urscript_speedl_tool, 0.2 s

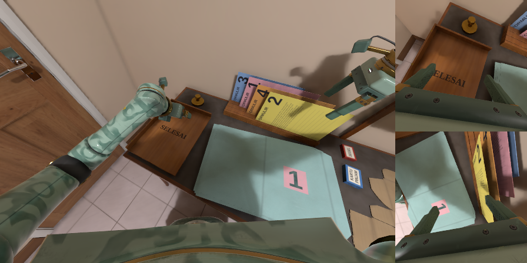R 421 285 314, -24 96 13, 45 -1 89, 104. L -92 416 396, 18 81 55, 95 -1 -30, 110. Base. Head -3 54. Camera 574, 0 81 58, 100 0 0

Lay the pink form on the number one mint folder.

speedl(in_tool([0.002, 0.179, 0.058, 0.04, -0.02, 0.02]), a=5) # right
rq_move(106) # right
speedl(in_tool([0.000, 0.000, 0.000, 0.00, 0.00, 0.00]), a=5) # left
rq_move(0) # left
set_base([0.000, 0.000, 0.00])
set_head([0.00, 0.00])
